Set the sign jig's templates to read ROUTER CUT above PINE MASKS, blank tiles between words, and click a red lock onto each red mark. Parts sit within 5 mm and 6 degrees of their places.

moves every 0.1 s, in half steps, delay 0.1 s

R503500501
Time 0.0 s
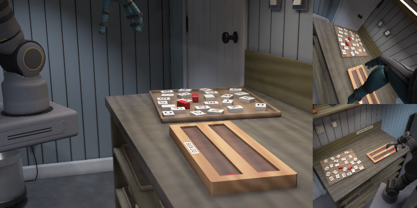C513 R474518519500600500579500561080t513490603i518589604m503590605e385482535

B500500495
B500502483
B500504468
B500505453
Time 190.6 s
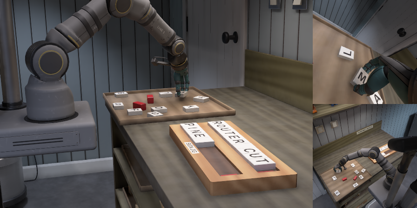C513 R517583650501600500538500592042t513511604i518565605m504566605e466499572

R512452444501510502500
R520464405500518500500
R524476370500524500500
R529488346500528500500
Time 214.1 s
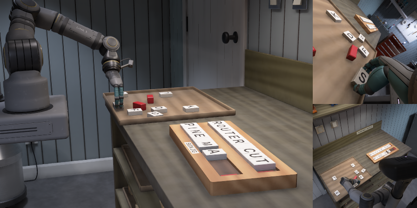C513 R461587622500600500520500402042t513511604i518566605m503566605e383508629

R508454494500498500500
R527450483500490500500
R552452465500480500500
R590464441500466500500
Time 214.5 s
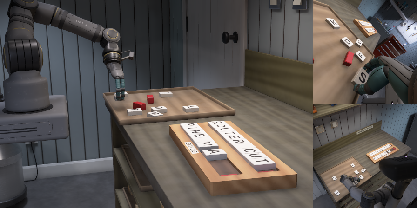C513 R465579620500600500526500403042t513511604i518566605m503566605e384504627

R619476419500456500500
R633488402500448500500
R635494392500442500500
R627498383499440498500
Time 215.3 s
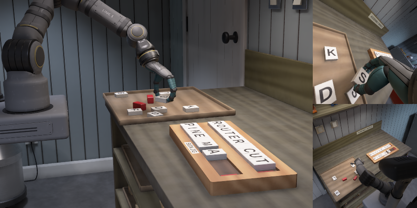C513 R504576583498600500579501439042t513511604i518566605m503566605e416488609

R536498378501450497500
R522498389501456497500e535462365
R509496399501462497500e518472375
R500496410499466498500e506480387
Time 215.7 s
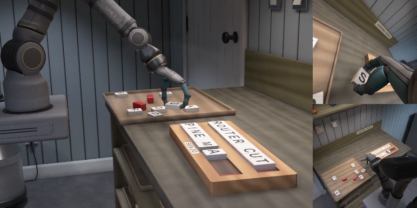C513 R509576563499600500593501464042t513511604i518566605m503566605e424481586

R496496414499470498500e499488393
R494498415500470500500e495494399
R489500408500468500500e493500402
R484502402500466500500e492506411
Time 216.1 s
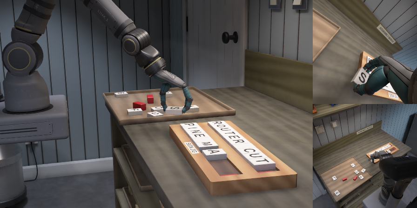C513 R507576547499600500598501482042t513511604i518566605m503566605e424480568

R480502399499466498500e494510419
R475506388501462497500e496518418
R469510374499458498500e498526415
R469512384500462500500
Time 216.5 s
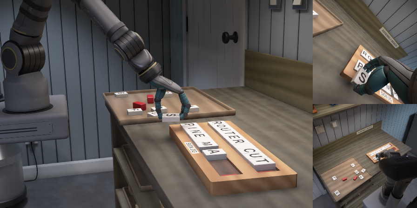C513 R503577528500600500600500504042t513511604i518566605m503566605e423482553

R473510413500472500500
R485506452
R492504477500494500500
hold
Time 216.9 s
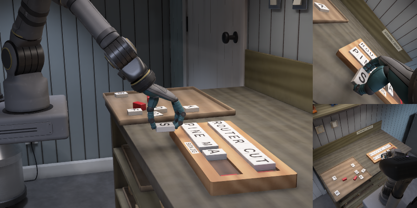C513 R500579517500600500599500517042t513511604i518566605m503566605e423485546

hold
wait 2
Rt502514498i499490498m501494499
R501500502
hold
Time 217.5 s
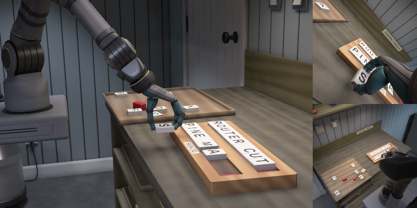C513 R500579517500600500599500517042t514511604i518565605m504566605e423486546

hold
R501498502
hold
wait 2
R500500500 B502495500
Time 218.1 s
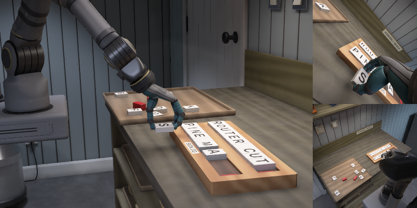C513 R500579517500600500599500517042t514511604i517565605m504566605e423485546

B505485500
B510472500
B515461501
B518452501
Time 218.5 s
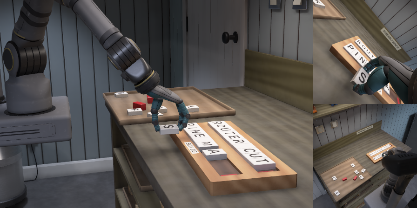C513 R506578508500600500599500517042t514511604i517565605m504566605e429485537

B520445501
B521443501
Rt500514498i500491499m500496499 B520444501
B518449501
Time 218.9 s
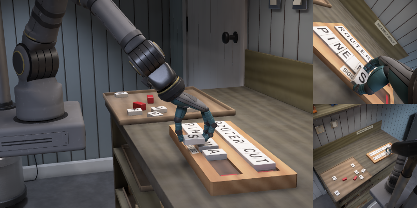C513 R520579486500600500598500517042t514511604i518565605m504566605e443485515

B516457501
B512467501
B508479500
hold
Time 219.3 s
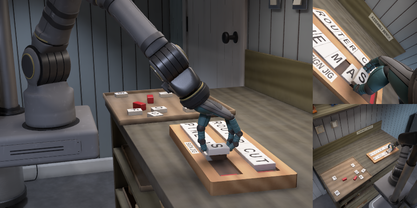C513 R529579472500600500598500518042t514511604i518566605m504566605e452485502

hold
hold
hold
hold
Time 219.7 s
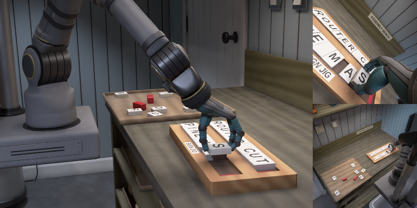C513 R529579473500600500598500518042t514511604i518566605m504566605e452485502

hold
R500502500
R501510497
R502520495498498501500
R502520495
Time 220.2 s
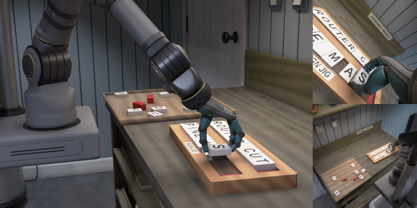C513 R529580473500600500598500517042t514511604i518566605m504566605e453486501

R500516500
R497508512
R495504522
R495500528
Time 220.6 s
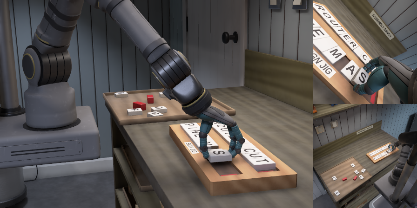C513 R528582473500600499598501518042t514511604i518566605m504566605e453486501

R496500530
R497502523
hold
R502504504
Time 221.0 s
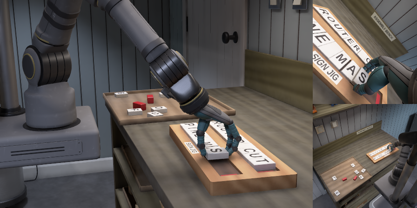C513 R528583478500600499598500518042t514511604i518566605m504566605e452485502

R500504500t500511499i500493499m500496499
R500504500t500504500i500498500m500499500
R500504500t500499500i500501500m500501500
Rt500499500i500501500m500501500
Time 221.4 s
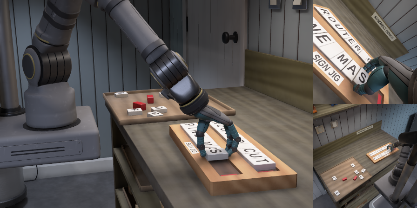C513 R528583478500600499598500518043t514510604i518566605m504566605e452486502

Rt500498500i500502500m500502500
Rt500498500i500502500m500503500
Rt500496500i500506500m500505500
Rt500497500i500507500
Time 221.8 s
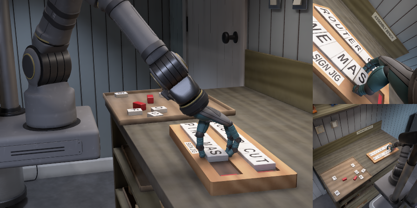C513 R528584478500600499598500518048t513508604i518568605m504569605e452486502

Ri500506500
R500496500t499500500i500502500
R500490500i500499500m500501500
R502482504
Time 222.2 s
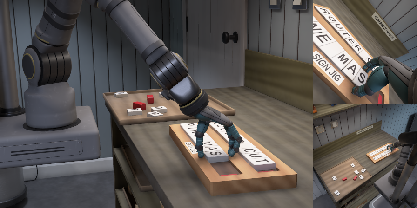C513 R528583478500600499598500518055t513506604i518574605m504572605e452485502

R505474511
R509470529
R516470559
R524472595
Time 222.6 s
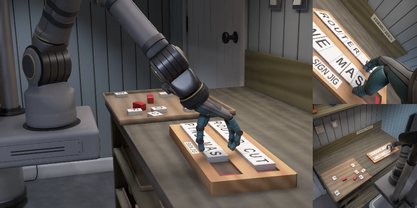C513 R528579481500600499598500518054t513506604i518573605m504573605e451483506

R533480630500498500500
R536488651
R535494662500496500500
R527498666
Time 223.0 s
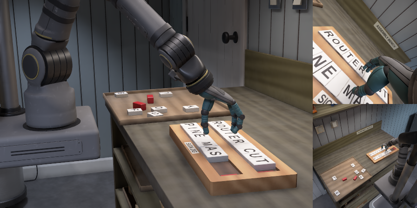C513 R534576503500600499598501519054t513506604i518573605m504573605e451480515

R521498666
R514500665502496499500
R508498666
R499500666
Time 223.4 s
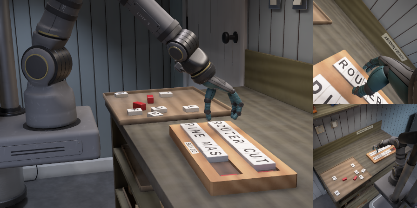C513 R538576533500600499598500521054t513506604i518573605m504573605e452479527

R489498668500498500500
R480498668500496500500
R472500669
R465502668
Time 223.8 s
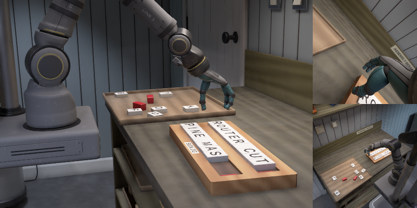C513 R536576562500600499597501523054t513506604i518573605m504573605e450480544

R458510667502498499500
R453516662502496499500
R452522650
R459522627
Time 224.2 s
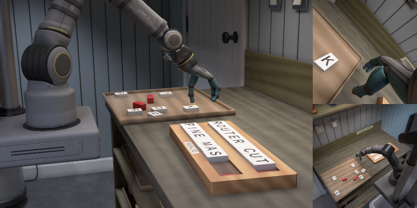C513 R529578591500600500597501524054t513506604i518573605m504573605e443486562

R469518591
R481514555
R490508527
hold
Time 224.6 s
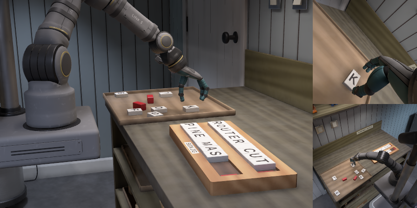C513 R523581606500600500597500525054t513506604i518573605m504573605e440490570

hold
R501498497
hold
R501502497500498500500
R501514497
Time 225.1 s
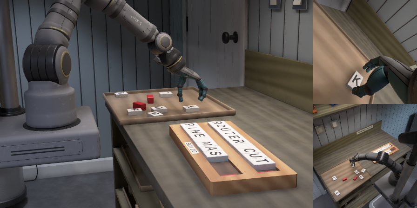C513 R523581607500600500597500525054t513506604i518573605m504573605e440490570

R501526497
R501532497
R501530497
R501522497
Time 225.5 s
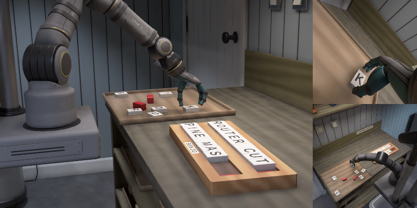C513 R523586607500600500597500526054t513506604i518573605m504573605e441492571

R501514497t500505500i500496500m500496500
Ri500495500m500495500
Rt500505500i500495500m500495500
Rt500505500i500495500m500495500
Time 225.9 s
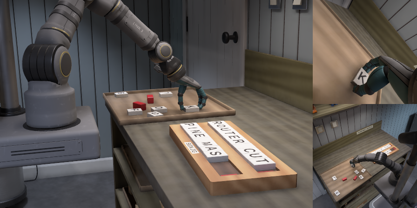C513 R523588607500600500597500526046t513510604i518569605m504569605e442493572

Ri500495500m500495500
Rt500501500i500499500m499500500
Rt500507500i500497500m500499500
Rt501512498i499494499m500498499
Rt501515498i499492499m500496499
Rt501513498
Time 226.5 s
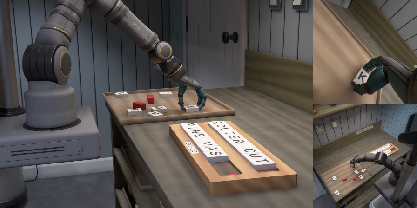C513 R523588607500600500597500526043t513512604i518567605m503567605e442493572

R501500497t501514498i500490499m500494499
hold
Rt500514498
hold
hold
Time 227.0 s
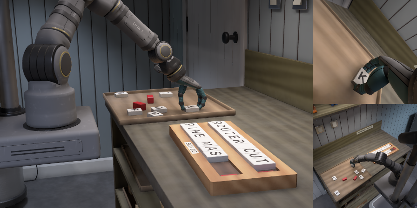C513 R523588607500600500597500526042t513512604i518567605m503567605e442493572

R501488497
R500474496
R502460495
R502452490
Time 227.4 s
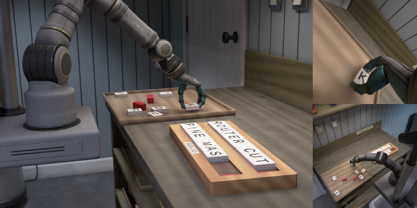C513 R523585606500600500597500526042t512512604i518567605m503567605e441491570

R511448471e488476475
R519452445
R530464407500502500500
R542478375
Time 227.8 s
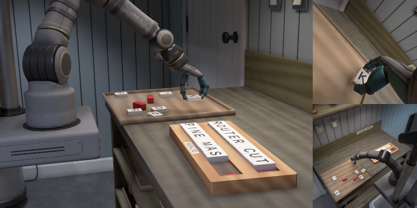C513 R526577598500600500597500525042t512512604i518567605m503567605e441486564

R546488351500504500500
R546494340
R541498336500504500500
R539498335
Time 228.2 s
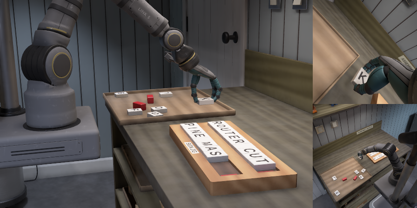C513 R533576571500600500597500524042t512512604i518567605m503567605e448481547

R533498333500504500500
R526498332
R517498331500504500500
R510500330
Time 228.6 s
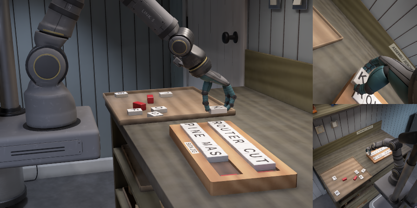C513 R538575542500600500598500522042t512512604i518567605m503567605e452479530

R503500329500504500500
R496500328
R488500330
R479502329500504500500
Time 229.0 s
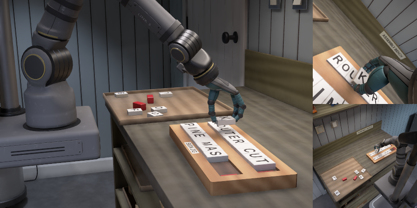C513 R538575513500600500598500520042t512512604i518567605m503567605e452481516

R473506330e501514445
R470510333500504500500
R470514344
R470518362497502499500
